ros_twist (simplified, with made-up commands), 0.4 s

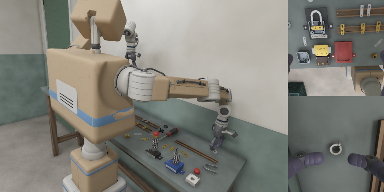R 493 -419 23, 0 0 -100, -100 9 0, 31, tips 0 -24 129, 0 23 130. L 400 205 327, 0 0 -100, 0 -100 0, 126, tips 0 75 146, 0 -74 147. Base. Camera -386 -675 569, 69 65 -32, 70 -71 7

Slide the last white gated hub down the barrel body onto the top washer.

right_twist: {linear: {x: 0.001, y: -0.001, z: -0.054}, angular: {x: 0.01, y: 0.02, z: -0.63}}
right_gripper: {position: 0.031}
right_thumb: {thumb_x: 0.000, thumb_y: 0.000, thumb_z: 0.000}
right_index: {index_x: 0.000, index_y: 0.000, index_z: 0.000}
left_twist: {linear: {x: 0.000, y: 0.000, z: 0.000}, angular: {x: 0.00, y: 0.00, z: 0.00}}
left_gripper: {position: 0.126}
left_thumb: {thumb_x: 0.000, thumb_y: 0.000, thumb_z: 0.000}
left_index: {index_x: 0.000, index_y: 0.000, index_z: 0.000}
cmd_vel: {linear: {x: 0.000, y: 0.000}, angular: {z: 0.000}}
